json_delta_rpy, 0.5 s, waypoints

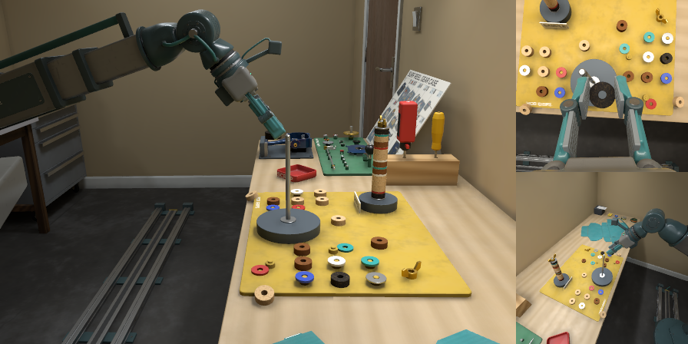R 711 -270 240, 58 -14 -80, -23 -97 1, 29. Base. Camera 448 -1092 424, 25 92 -30, 96 -27 -3

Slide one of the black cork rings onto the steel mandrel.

{"arm": {"position": {"x": 33.7, "y": 19.2, "z": 14.8}, "rotation": {"roll": -0.1, "pitch": -0.5, "yaw": -6.0}, "grip": 0.23}, "base": {"forward": 0.0, "left": 0.2, "turn_left": 0.0}}
